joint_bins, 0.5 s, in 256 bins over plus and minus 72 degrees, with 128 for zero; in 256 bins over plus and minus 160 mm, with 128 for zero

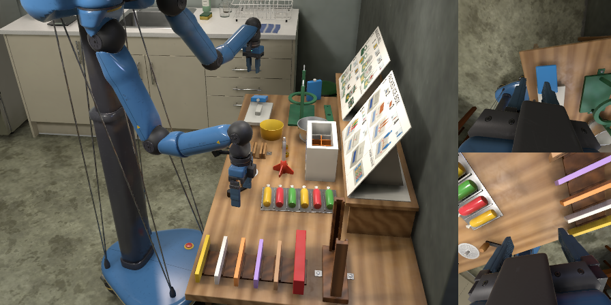R joints 4 16 98 0 -114 -4, 519 -247 142, 0 0 -100, 0 -100 0, 94. L joints 73 29 80 0 -109 11, 231 715 157, 0 0 -100, 99 -11 0, 35. Torso joints 787. Base. Camera 955 -1391 1063, -32 78 -53, 93 36 -3

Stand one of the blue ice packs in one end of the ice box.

128 128 128 128 128 128 255 116 110 149 108 141 80 94 128 128 128 128
